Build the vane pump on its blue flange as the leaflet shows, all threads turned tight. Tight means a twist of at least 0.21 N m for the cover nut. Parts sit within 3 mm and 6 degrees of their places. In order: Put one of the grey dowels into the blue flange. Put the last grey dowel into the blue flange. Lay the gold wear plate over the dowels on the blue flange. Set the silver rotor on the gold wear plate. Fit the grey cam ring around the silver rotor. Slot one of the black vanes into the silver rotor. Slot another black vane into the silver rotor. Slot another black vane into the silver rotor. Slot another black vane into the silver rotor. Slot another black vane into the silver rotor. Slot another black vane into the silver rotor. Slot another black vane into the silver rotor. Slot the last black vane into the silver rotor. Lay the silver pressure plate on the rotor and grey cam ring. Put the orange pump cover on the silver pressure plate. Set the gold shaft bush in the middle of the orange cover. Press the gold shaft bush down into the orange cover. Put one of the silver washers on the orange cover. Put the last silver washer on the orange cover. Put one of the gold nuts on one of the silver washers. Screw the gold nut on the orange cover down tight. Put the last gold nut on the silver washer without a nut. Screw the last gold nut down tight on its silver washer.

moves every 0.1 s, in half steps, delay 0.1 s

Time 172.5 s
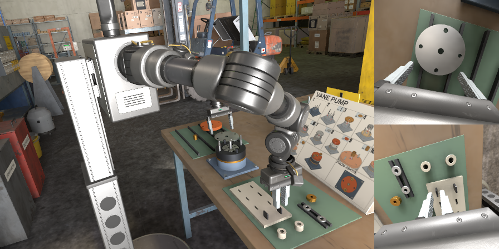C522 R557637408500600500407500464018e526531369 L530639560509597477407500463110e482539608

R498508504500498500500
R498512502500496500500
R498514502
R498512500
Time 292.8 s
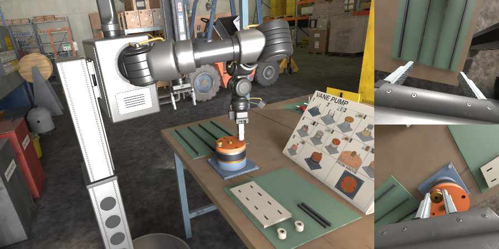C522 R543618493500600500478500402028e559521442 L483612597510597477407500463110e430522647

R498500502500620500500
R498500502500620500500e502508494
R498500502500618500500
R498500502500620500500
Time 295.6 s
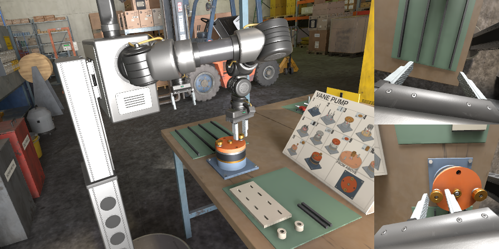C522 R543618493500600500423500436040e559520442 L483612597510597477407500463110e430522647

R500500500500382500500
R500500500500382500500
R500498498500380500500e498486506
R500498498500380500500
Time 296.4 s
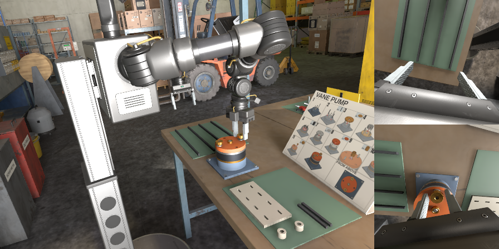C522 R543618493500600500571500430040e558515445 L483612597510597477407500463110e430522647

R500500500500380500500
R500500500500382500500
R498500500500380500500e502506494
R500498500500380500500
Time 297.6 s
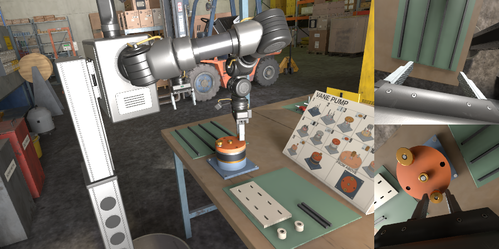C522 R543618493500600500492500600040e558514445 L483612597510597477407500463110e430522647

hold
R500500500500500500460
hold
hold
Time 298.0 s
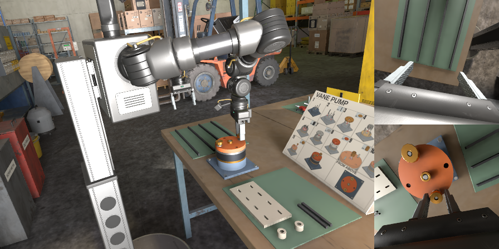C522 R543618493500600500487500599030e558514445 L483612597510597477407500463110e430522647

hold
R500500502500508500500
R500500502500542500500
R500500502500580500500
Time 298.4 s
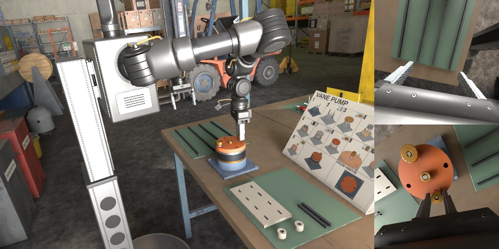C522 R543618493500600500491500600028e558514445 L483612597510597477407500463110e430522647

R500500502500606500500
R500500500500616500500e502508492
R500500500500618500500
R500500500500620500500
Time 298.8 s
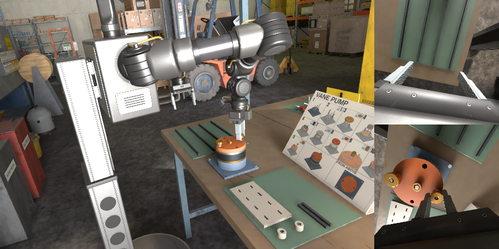C522 R543618493500600500560500580028e559516444 L483612597510597477407500463110e430522647

R500500500502622500500
R500500500502618500500e500510494
R500500500500620500500
R498500500500618500500
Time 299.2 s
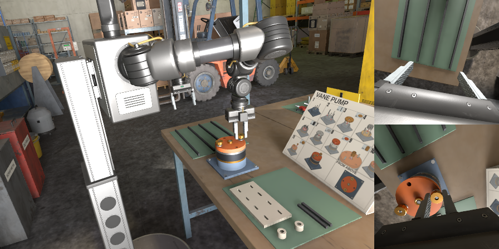C522 R543618493500600500600500509028e559519443 L483612597510597477407500463110e430522647

R498500500500620500500e500510498
R498500500500620500500
R498500500500620500500
R498500500500620500500e500512498
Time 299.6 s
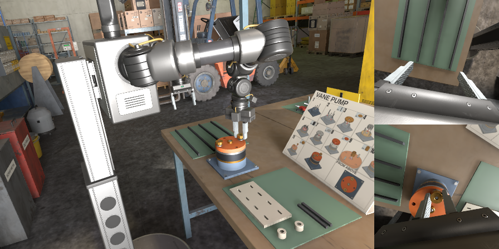C522 R543618493500600500573500432028e559520442 L483612597510597477407500463110e430522647

R498500500500620500500
R498500500500618500500
R498500502500620500500e502508496
R498500502500620500500
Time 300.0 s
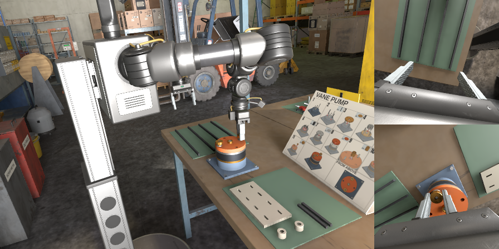C522 R543618493500600500488500401028e559523441 L483612597509597477407500463110e430522647

R498500502500620500500
R498500502500620500500e500508498
R498500502500620500500e500502500
R498500502500620500500e500484506
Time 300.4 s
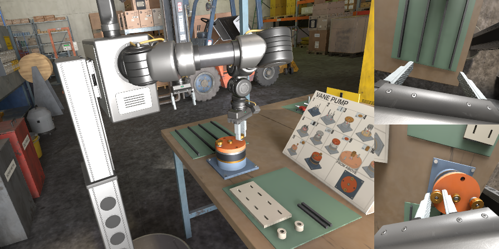C522 R543618493500600500425500434028e559525440 L483612597509597477407500463110e430522647

R498500502500620500500
R498500502500620500500
R498500502500620500500e500510498
R498500502500618500500
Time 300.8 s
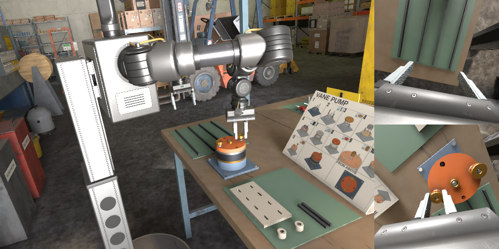C522 R543619493500600500402500522028e559524441 L483612597509597477407500463110e430522647

R500500502500614500500
R500500502500604500500e500504498
R500500502500566500500
R500500502500526500500
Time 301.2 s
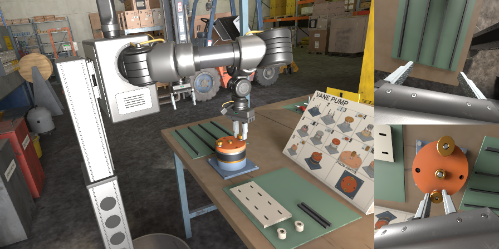C522 R543619493500600500435500576028e559526440 L483612597510597477407500463110e430522647

hold
hold
R500500502500498500512
hold
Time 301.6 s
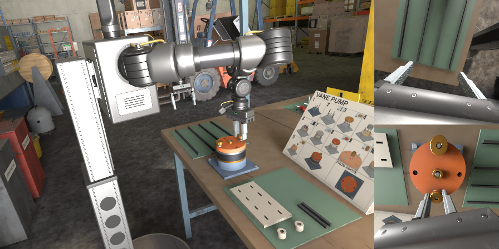C522 R543619493500600500440500580028e559525440 L483612597510597477407500463110e430522647

hold
R500500500500500500500
R500500500500494500500
R500500498500458500500
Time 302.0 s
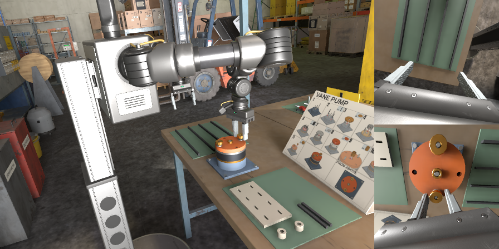C522 R543619493500600500439500579040e559526440 L483612597510597477407500463110e430522647

R498500500500420500500
R498500500500394500500
R500500500500384500500e500488504
R500500500500382500500
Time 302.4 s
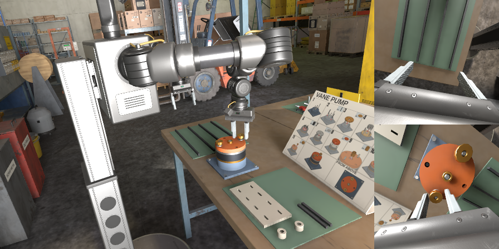C522 R543619493500600500406500534040e559525441 L483612597510597477407500463110e430522647

R500498500500380500500
R500498500500380500500e500488504
R500500498500382500500
R500500498500380500500
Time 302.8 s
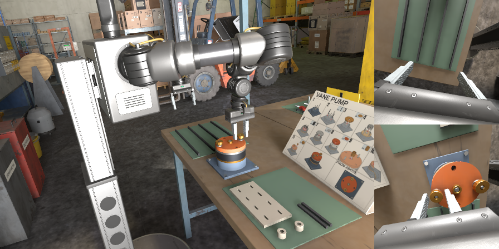C522 R543618493500600500412500453040e559523441 L483612597510597477407500463110e430522647

R500500500500380500500e500486504
R500500500500380500500
R500500500500380500500
R500500500500380500500
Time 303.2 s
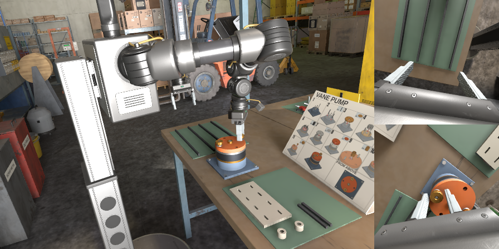C522 R543619493500600500485500401040e559520443 L483612597510597477407500463110e430522647

R500498500502380500500e498486504
R500500500500380500500
R500500500500380500500
R500500500500382500500
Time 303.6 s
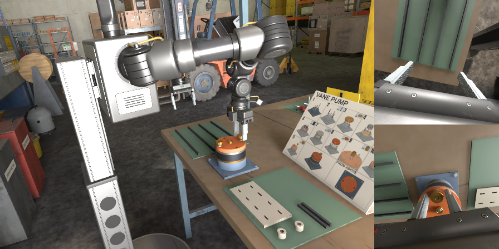C522 R543619493500600500556500417040e559518443 L483612597510597477407500463110e430522647

R500500500500382500500e500486502
R500500500500380500500
R500500500500380500500
R500498500500382500500e498484506
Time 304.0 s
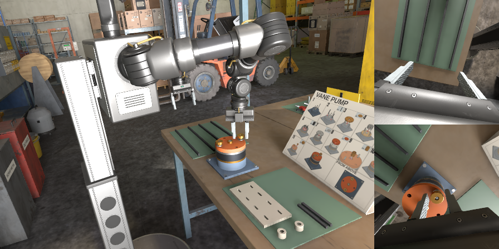C522 R543619493500600500599500486040e559516445 L483612597510597477407500463110e430522647

R500498500500380500500
R500500500500380500500
R498500500500382500500e500504498
R500500500500380500500
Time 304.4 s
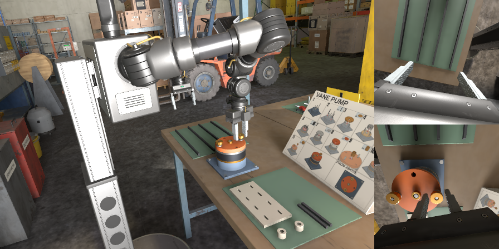C522 R543619493500600500577500563040e558514446 L483612597510597477407500463110e430522647

R500500498500380500500
R500500498500386500500
R500500500500396500500
R500498500500436500500
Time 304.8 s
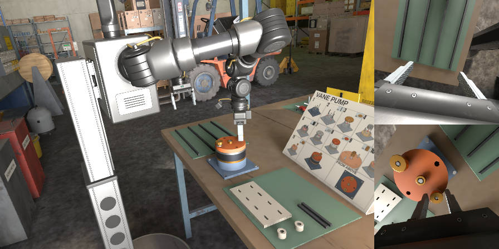C522 R543619493500600500499500600040e558514446 L483612597510597477407500463110e430522647

R500498500500474500500
hold
R500502500500500500460
hold
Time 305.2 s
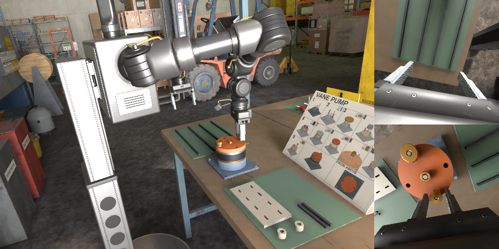C522 R543619493500600500487500599040e558513446 L483612597510597477407500463110e430522647

hold
hold
hold
hold
R498498502500506500500
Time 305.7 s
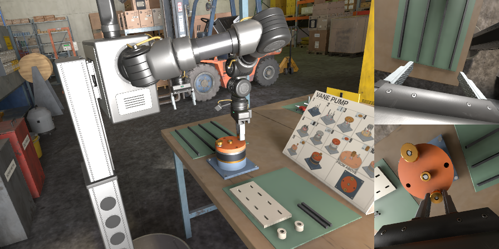C522 R543619493501600500487500599028e558513446 L483612597510597477407500463110e430522647

R498498502500542500500
R498498502500580500500
R498498502500606500500
R498498502500616500500
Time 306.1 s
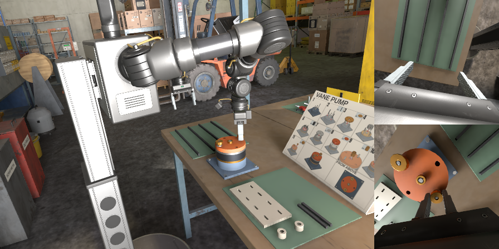C522 R543619493501600500523500597028e558514445 L483612597509597477407500463110e430522647

R498498502500618500500e502510496
R498500502502620500500
R498500502502622500500
R498500502502620500500e500510496
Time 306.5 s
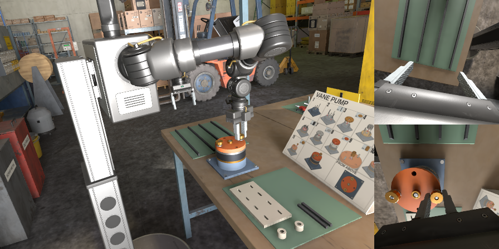C522 R543619493500600500587500549028e559517444 L483612597509597477407500463110e430522647

R498500502502622500500
R498500502502620500500
R498500502502620500500
R498500502502620500500e500510496
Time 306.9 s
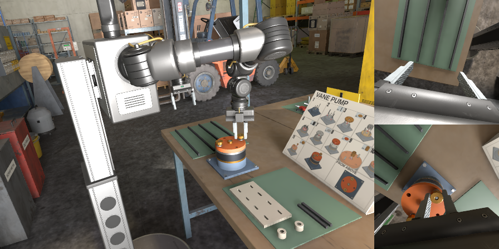C522 R543619493500600500595500468028e559519443 L483612597509597477407500463110e430522647

R498500502500622500500
R498500502500620500500
R498500502500620500500
R498500502500620500500e500510498
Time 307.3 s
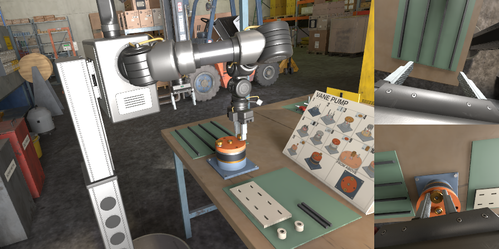C522 R543619493500600500540500408028e559522442 L483612597509597477407500463110e430522647

R498500502500622500500
R498500502500620500500
R498500502500618500500e500506500
R498500502500620500500
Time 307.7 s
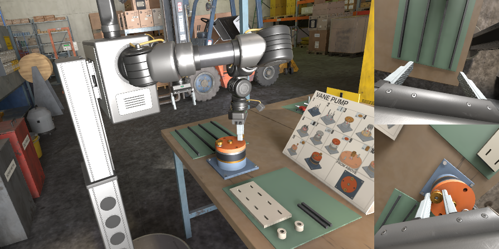C522 R543619493500600500458500409028e559524441 L483612597510597477407500463110e430522647

R498500502500620500500
R498500502500620500500e500506498
R498500502500620500500e500484506
R498500502500620500500
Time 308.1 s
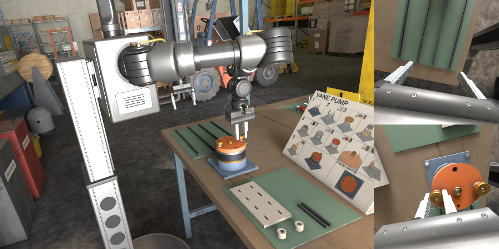C522 R543619493500600500405500470028e559525440 L483612597509597477407500463110e430522647

R498500502500620500500
R498500502500618500500e500510498
R498500502500614500500
R498500502500602500500
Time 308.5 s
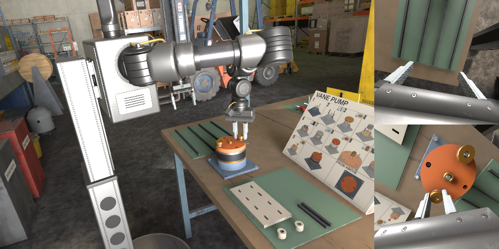C522 R543619493500600500419500558028e559525441 L483612597509597477407500463110e430522647

R498500502500566500500
R500500502500528500500
hold
hold
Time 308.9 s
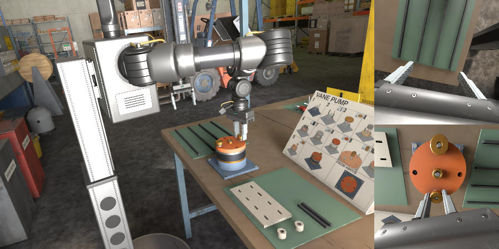C522 R543619493500600500440500580028e559526440 L483612597510597477407500463110e430522647

hold
R500500502500498500512
hold
hold
R498500500500500500500
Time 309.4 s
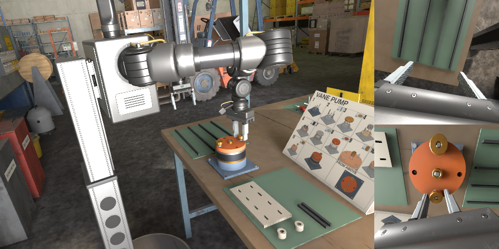C522 R543619493500600500439500579040e559526440 L483612597510597477407500463110e430522647

R498498498500482500500
R500498498500448500500e500490502
R500500498500414500500
R500500500500394500500
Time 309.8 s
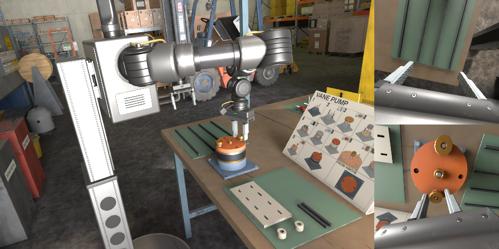C522 R543619493500600500428500569040e559526440 L483612597510597477407500463110e430522647

R500500500500384500500e500488504
R500500500500380500500
R500500500500380500500
R500500500500382500500
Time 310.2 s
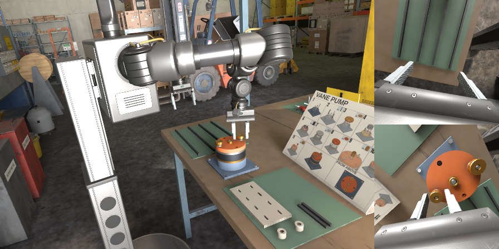C522 R543619493500600500400500498040e559523441 L483612597510597477407500463110e430522647

R500498500500382500500e500484504
R500500500500382500500
R500500500500378498500
R500500500500380500500
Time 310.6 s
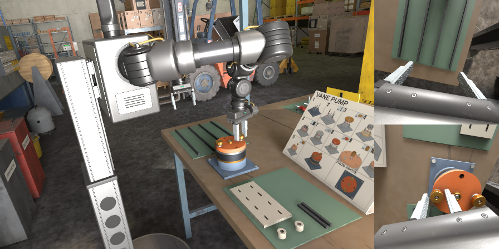C522 R543619493500600500434500425040e559521442 L483612597510597477407500463110e430522647

R500498500500382500500e498488508
R500500500500380500500
R500500500500380500500e500484504
R500500500500380500500
